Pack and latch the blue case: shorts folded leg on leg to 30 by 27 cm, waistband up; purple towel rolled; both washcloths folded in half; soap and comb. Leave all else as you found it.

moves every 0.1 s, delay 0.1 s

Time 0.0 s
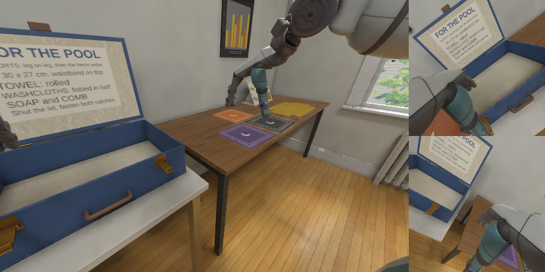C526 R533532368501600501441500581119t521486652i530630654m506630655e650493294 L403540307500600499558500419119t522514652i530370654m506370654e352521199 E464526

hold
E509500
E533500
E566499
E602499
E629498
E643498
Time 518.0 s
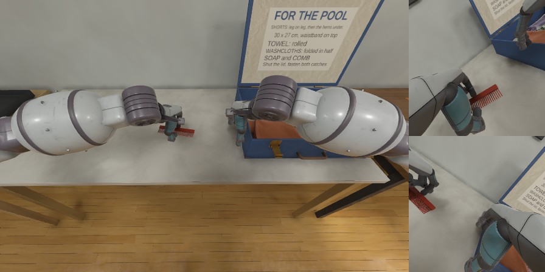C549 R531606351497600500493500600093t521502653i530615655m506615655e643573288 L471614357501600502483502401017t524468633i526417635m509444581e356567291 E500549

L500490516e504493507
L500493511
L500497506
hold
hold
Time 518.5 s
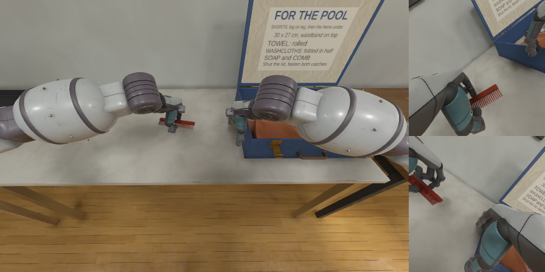C549 R531606351497600500493500600093t521502653i530615655m506615655e643573288 L471610363501600502483502401017t524468633i526417635m509444581e358564294 E500549

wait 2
B500498500
B500497501
B500495502
L501499500 B500493502
B500490502
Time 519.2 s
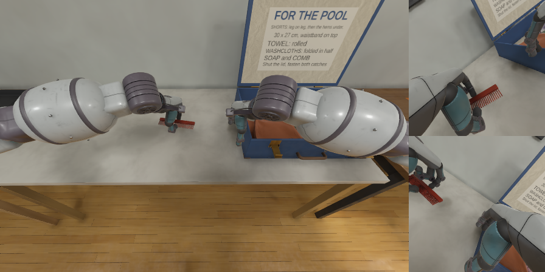C549 R531606351497600500493500600093t521502653i530615655m506615655e643573288 L471610363501600503483503401017t524468633i526417635m509444581e358564294 E500549

B500489502
B500487503
B500485503
B500483504
B500482505
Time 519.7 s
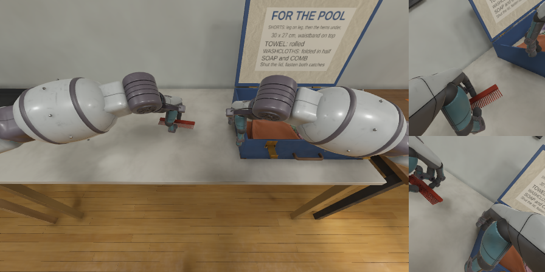C549 R531606351497600500493500600093t521502653i530615655m506615655e642573288 L471610363501600503483503401017t524468633i526417635m509444581e357564294 E500549

B500481505
B501479505
B501477505
B500475506
B500473506
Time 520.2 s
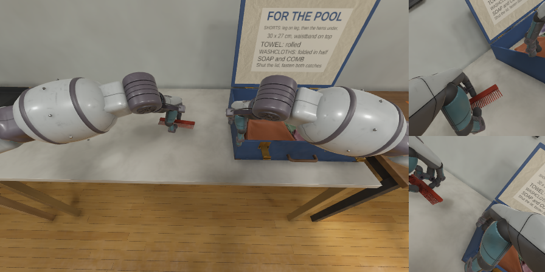C549 R531606351497600500493500600093t521502653i530615655m506615655e642573287 L471610363501600503483503401017t524468633i526417635m509444581e357564294 E500549

B500472507
B500471507
B500469508
B500468508
B501467508
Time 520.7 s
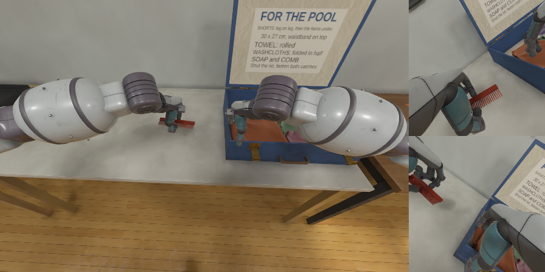C549 R531606351497600500493500600093t521502653i530615655m506615655e642573287 L471610363501600503483503401017t524468633i526417635m509444581e357564294 E500549

B501466508
B501464508
B500463509
B500462509
B500461509
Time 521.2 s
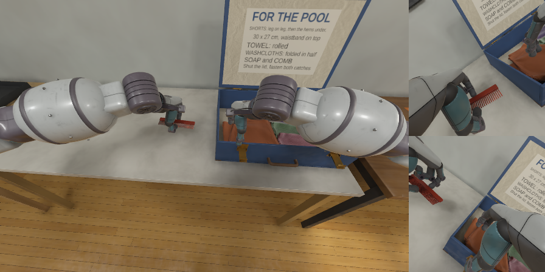C549 R531606351497600500493500600093t521502653i530615655m506615655e641573287 L471610363501600503483503401017t524468633i526417635m509444581e356564294 E500549

B500460509
B500460510
B501459510
B501458510
B501457510
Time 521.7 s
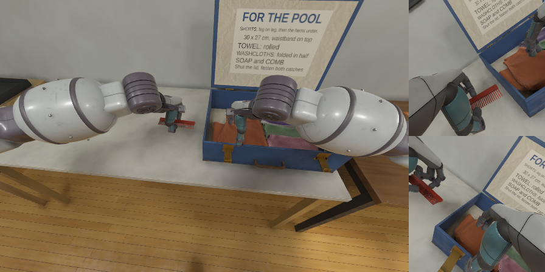C549 R531606351497600500493500600093t521502653i530615655m506615655e641573287 L471610363501600503483503401017t524468633i526417635m509444581e356564294 E500549

B500457511
B500457511
B500456511
B501456510
B501456510
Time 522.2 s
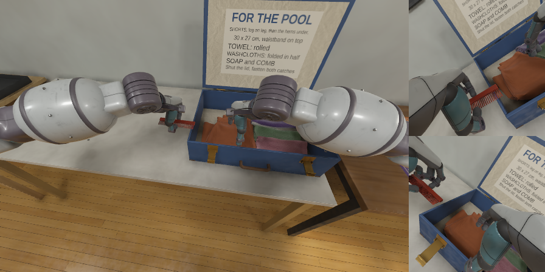C549 R531606351497600500493500600093t521502653i530615655m506615655e641573287 L471610363501600503483503401017t524468633i526417635m509444581e356564294 E500549

B501456510
B501456511
B500456511
B500456511
B500456510
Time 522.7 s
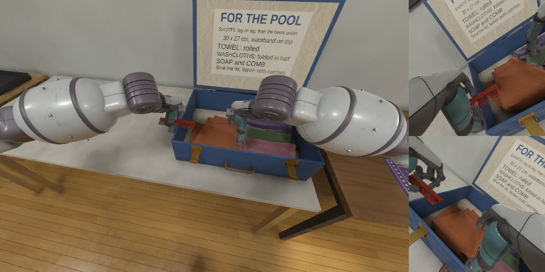C549 R531606351497600500493500600093t521502653i530615655m506615655e643573288 L471610363501600503483503401017t524468633i526417635m509444581e358564294 E500549

B501456510
B501457510
B501457511
B500458510
B500458510
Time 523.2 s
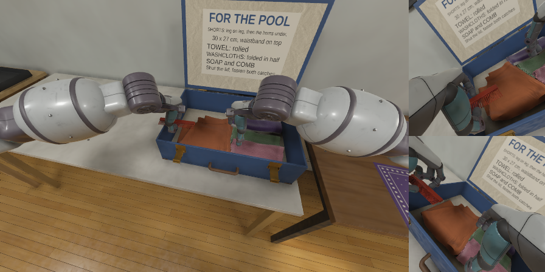C549 R531606351497600500493500600093t521502653i530615655m506615655e641573287 L471610363501600503483503401017t524468633i526417635m509444581e356564294 E500549

B500459510
B501460510
B501461509
B501462509
B500463509
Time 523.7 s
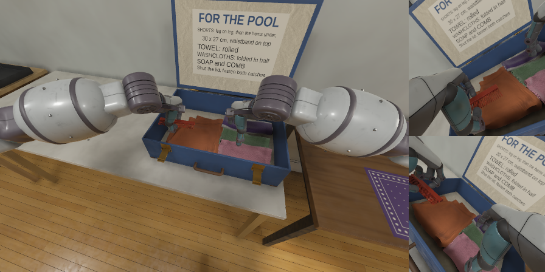C549 R531606351497600500493500600093t521502653i530615655m506615655e641573287 L471610363501600503483503401017t524468633i526417635m509444581e356564294 E500549

B500464509
B500465508
B500466508
B500468508
B501469508
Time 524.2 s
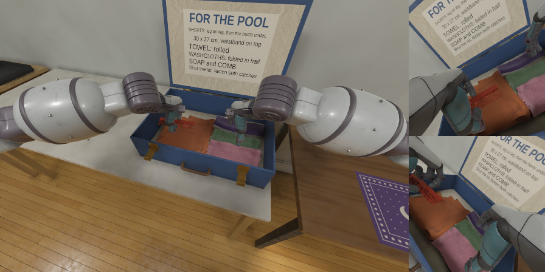C549 R531606351497600500493500600093t521502653i530615655m506615655e641573287 L471610363501600503483503401017t524468633i526417635m509444581e357564294 E500549

B501470507
B500471506
B500473506
B500475506
B500476506
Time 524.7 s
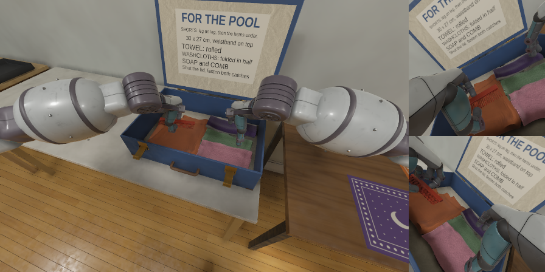C549 R531606351496600500493500600093t521502653i530615655m506615655e641573287 L471610363501600503483503401017t524468633i526417635m509444581e357564294 E500549

B500478506
B500480505
B500481504
B500483504
B500485504
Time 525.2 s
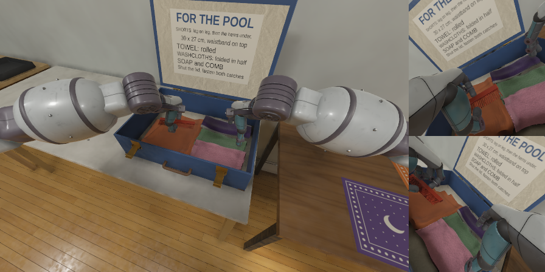C549 R531606351497600500493500600093t521502653i530615655m506615655e642573287 L471610363501600503483503401017t524468633i526417635m509444581e357564294 E500549

B500487503
B500488503
B500490502
B500492502
B500494501
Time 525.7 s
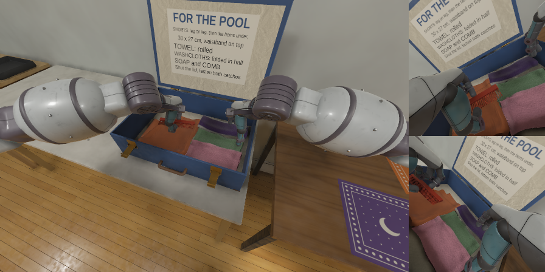C549 R531606351496600500493500600093t521502653i530615655m506615655e642573288 L471610363501600503483503401017t524468633i526417635m509444581e357564294 E500549

B500496501
hold
hold
hold
E492501
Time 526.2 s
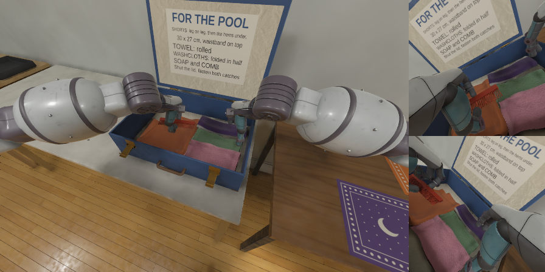C549 R531606351497600500493500600093t521502653i530615655m506615655e643573288 L471610363501600503483503401017t524468633i526417635m509444581e358564294 E500549

E470501
E445500
E431500
E439500
hold
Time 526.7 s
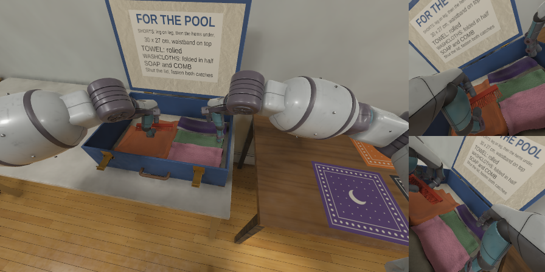C549 R506606355497600499473500596093t521502653i530615655m506615655e629573315 L445610355500600503503503400017t524468633i526417635m509444581e348564264 E488549

hold
hold
hold
hold
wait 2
R507500502500499500500
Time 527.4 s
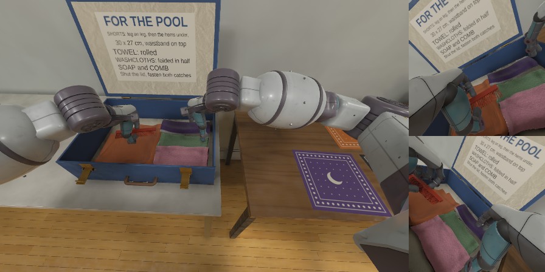C549 R494606355497600499464500593093t521502653i530615655m506615655e620573327 L433610349500600503513503401017t524468633i526417635m509444581e346564249 E483549

R515500505501497500500t500499500
R525500508501495500500
R532500510502494499500m500501500
R538500513502493499500
R540501515502492499500t500499500i499501500
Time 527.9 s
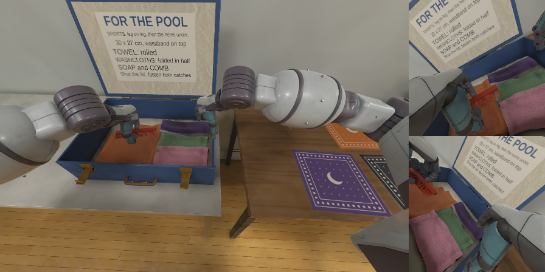C549 R505606359498600501457498590094t521500653i530615655m506615655e629570321 L433610349500600503513503401017t524468633i526417635m509444581e346564249 E483549

R540501518502491500500e538478468
R539501518502491499500i500501500m500501500e534478470
R537501519502492499500i500501500e528480473
R534501520502492499500
R531501522502492500500
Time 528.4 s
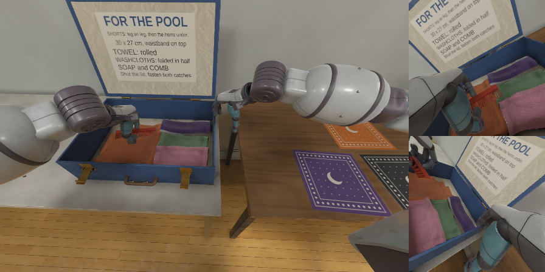C549 R524606368500600504444497583096t521499653i530616655m506616655e647560306 L433610349500600503513503401017t524468633i526417635m509444581e346564249 E483549

R529502522502491499500t500499500i500501500m500501500
R525502523502491499500
R522502523502492499500
R517502524502492499500i500501500m500501500
R514503525502491499500
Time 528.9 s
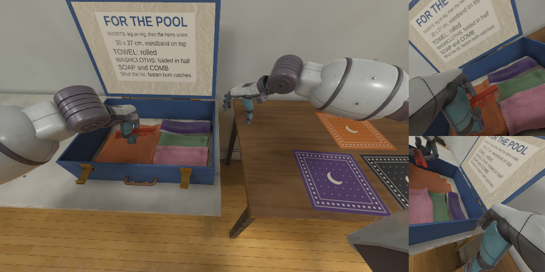C549 R537607379500600507432495573098t521498653i530617655m506617655e653555298 L433610349500600503513503401017t524468633i526417635m509444581e346564249 E483549

R510503526503490500500
R509504527504489500500
R507506527504488500500
R507507528504488499500
R507509530504488499500
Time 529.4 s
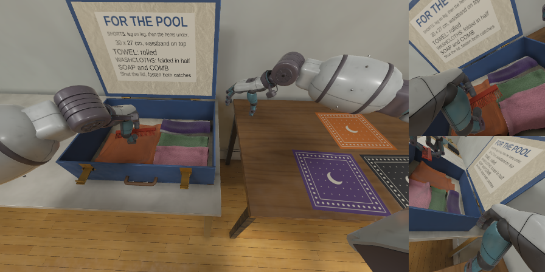C549 R542609393499599513419492558099t521498653i530618655m506618655e652556300 L433610349500600503513503401017t524468633i526417635m509444581e346564249 E483549

R507509531504488500500e491505511
R507511532505488500500
R507511533505488500500
R505514534504488499500
R505514535504488499500
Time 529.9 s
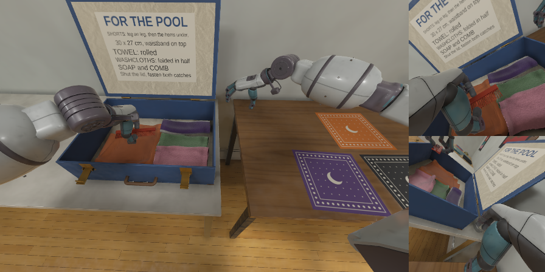C549 R545614409496598519408489539099t521498653i530618655m506618655e647560306 L433610349500600503513503401017t524468633i526417635m509444581e346564249 E483549

R504516536505488499500
R505516536505489500500
R504515534504489500500
R503513531504490499500e477511518
R502510525503492499500e480507516
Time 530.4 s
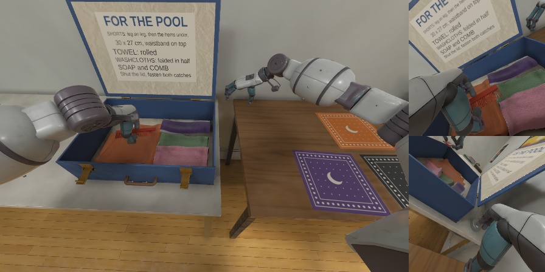C549 R547621427492597525403487518099t521498653i530618655m506618655e636568315 L433610349500600503513503401017t524468633i526417635m509444581e346564249 E483549

R501507519503495499500
R501504510
hold
hold
R500500499500500500500
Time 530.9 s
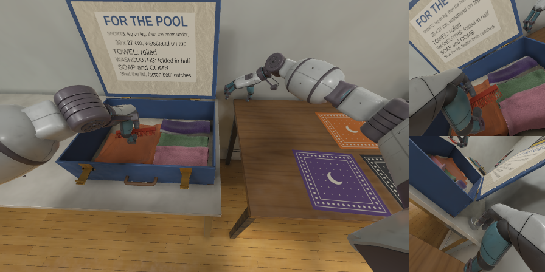C549 R548624434491596527401488512099t521498653i530618655m506618655e630571321 L433610349500600503513503401017t524468633i526417635m509444581e346564249 E483549

R500500500
hold
R498501502
R495502504500499500500
R490504507499498499500t501499501i500501500m500501500
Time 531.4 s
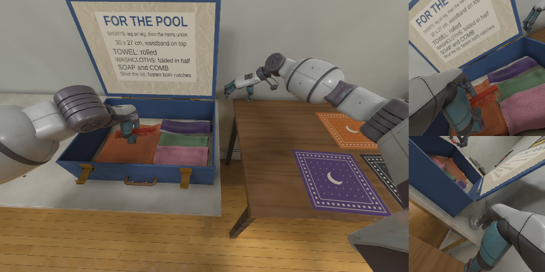C549 R547624434491596527401488512099t521498653i530618655m506618655e629571321 L433610349500600503513503401017t524468633i526417635m509444581e346564249 E483549

R484505510499497499500
R480507512499497498500t500498500i500502500m500502500
R477507514499496498500i500501500
R476508514499496498500t500498500i500501500m500502500
R475508513499496498500t500499500
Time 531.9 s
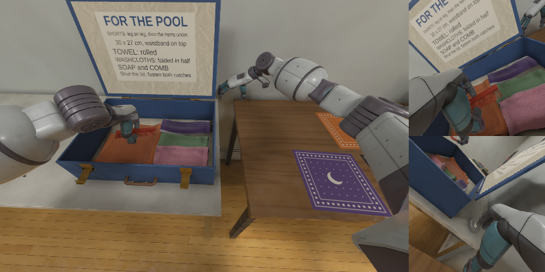C549 R539627440492597525401490506103t521496653i530620655m506620655e619573328 L433610349500600503513503401017t524468633i526417635m509444581e346564249 E483549

R475508512499496498500t500499500i500501500m500502500
R475508511499496498500i500501500e470499516
R475509509499496498500t500499500i500501500
R474508509500497499500i500501500
R474509508500497499500t500499500
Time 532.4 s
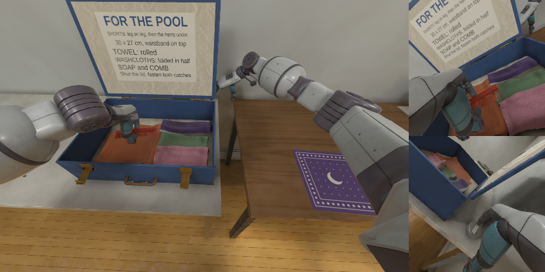C549 R526631446493597522400493499106t521495653i530621655m506622655e604574336 L433610349500600503513503401017t524468633i526417635m509444581e346564249 E483549

R474508508500497499500
R473507507500497499500t500499500m500501500
R473509506500498499500
R474509505500498498500
R476508505
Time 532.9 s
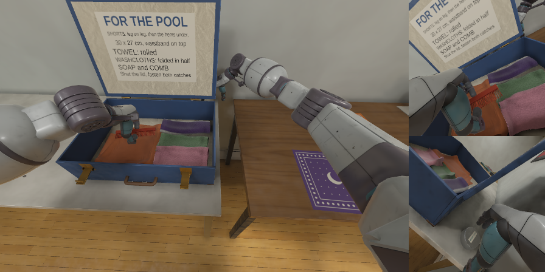C549 R513636449493597521400494494108t521493653i530622655m506622655e588576342 L433610349500600503513503401017t524468633i526417635m509444581e346564249 E483549

R480506503499498499500i500501500
R485505502
R490502501
R496501501
hold
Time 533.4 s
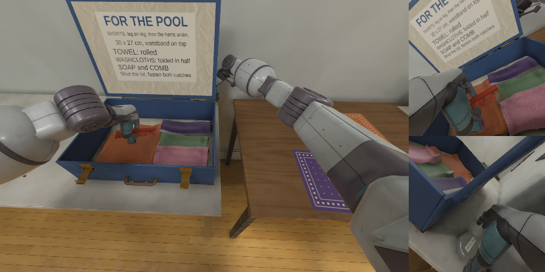C549 R505638451494598520400495492109t521493653i530623655m506622655e578576344 L433610349500600503513503401017t524468633i526417635m509444581e346564249 E483549

hold
hold
R499502500t500501500i500499500
R498505501t500502500i500498500m500499500e498498501
R498508501t500504501i500497501e495499501
R498509501t500501500i500499500
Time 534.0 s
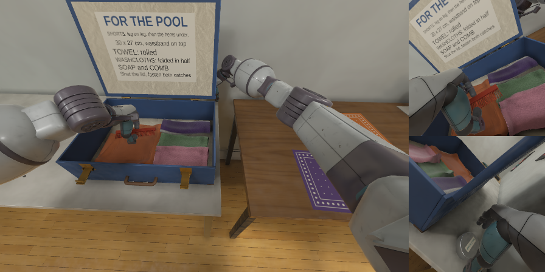C549 R504639451494598520400495492107t521495653i530621655m506622655e576575345 L433610349500600503513503401017t524468633i526417635m509444581e346564249 E483549

R498512501t500502500i500499500
R498514501t500507501i500495501m500498500
R499514501t500501500i500499500
R500513501t500502500i500498500m500499500
R500512500t500508501i500495501m500497500
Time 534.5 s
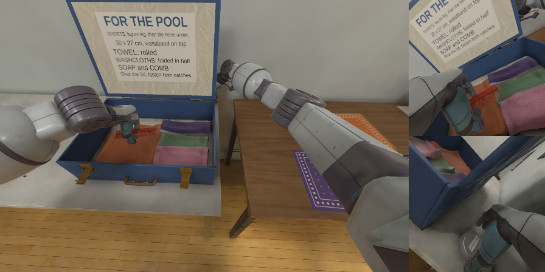C549 R504645452494598520400495492099t521500654i530618655m506620655e573578345 L433610349500600503513503401017t524468633i526417635m509444581e346564249 E483549

R500511500t500499499i500500499
R500509500t500499500i500501500m500499500
R500507500t500505500i500497500m500498500
Rt500499500i500500499m500499500
Rt500504500i500497500m500498500
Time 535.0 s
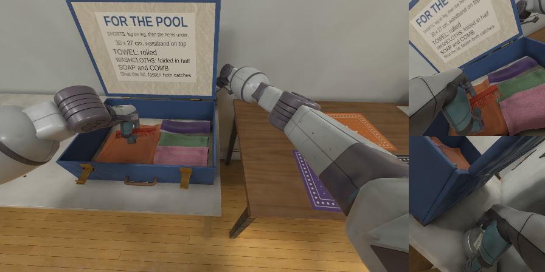C549 R504650452494598520400495492095t521501654i530617655m506618655e570580344 L433610349500600503513503401017t524468633i526417635m509444581e346564249 E483549

Rt500495499i500502499m500499500
hold
Ri500502500
Rt500502500i500498500m500497500
Ri500496501m500499500
